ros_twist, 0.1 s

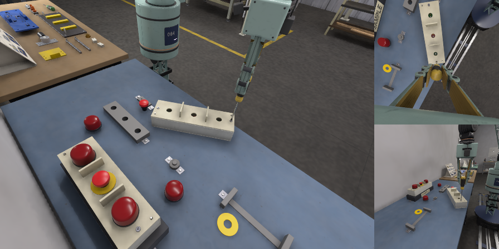R 889 -393 236, 0 0 -100, -31 95 0, 30. Base. Camera 1085 -895 569, -43 53 -74, 72 69 8

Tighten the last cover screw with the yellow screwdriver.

twist: {linear: {x: 0.000, y: 0.007, z: 0.000}, angular: {x: -0.02, y: -0.02, z: -1.54}}
gripper: {position: 0.020}
cmd_vel: {linear: {x: 0.000, y: 0.000}, angular: {z: 0.00}}
